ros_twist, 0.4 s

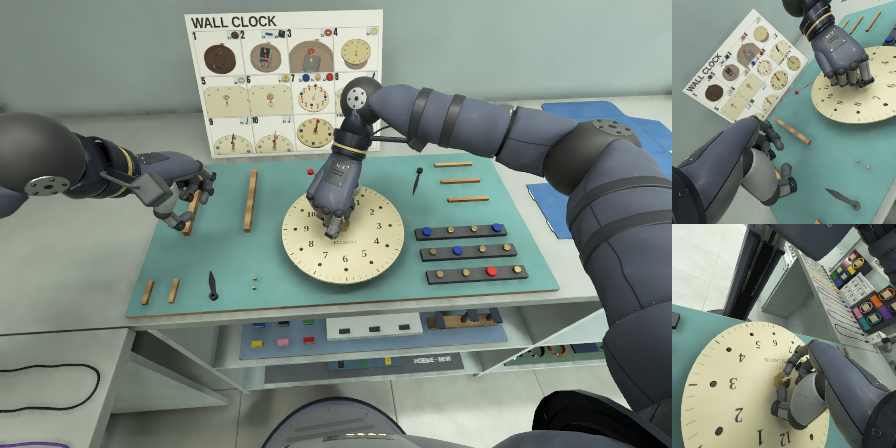R 462 -64 50, 0 0 -100, -82 58 0, 9, tips 18 29 107, 19 63 108, 7 45 63, -10 43 56, -22 42 51. L 455 167 139, 0 0 -100, -88 48 0, 11, tips 17 -29 107, 18 -65 108, 7 -44 74, -10 -41 66, -21 -39 60. Camera 124 -10 518, 59 -8 -80, -13 -99 0

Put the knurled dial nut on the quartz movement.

right_twist: {linear: {x: 0.004, y: -0.006, z: -0.003}, angular: {x: 0.00, y: 0.00, z: -1.86}}
right_gripper: {position: 0.000}
right_thumb: {thumb_x: 0.000, thumb_y: 0.000, thumb_z: 0.000}
right_index: {index_x: 0.000, index_y: 0.000, index_z: 0.000}
right_middle: {middle_x: 0.000, middle_y: 0.000, middle_z: 0.000}
right_ring: {ring_x: 0.000, ring_y: 0.000, ring_z: 0.000}
right_little: {little_x: 0.000, little_y: 0.000, little_z: 0.000}
left_twist: {linear: {x: 0.000, y: 0.000, z: 0.000}, angular: {x: 0.00, y: 0.00, z: 0.00}}
left_gripper: {position: 0.011}
left_thumb: {thumb_x: 0.000, thumb_y: 0.000, thumb_z: 0.000}
left_index: {index_x: 0.000, index_y: 0.000, index_z: 0.000}
left_middle: {middle_x: 0.000, middle_y: 0.000, middle_z: 0.000}
left_ring: {ring_x: 0.000, ring_y: 0.000, ring_z: 0.000}
left_little: {little_x: 0.000, little_y: 0.000, little_z: 0.000}
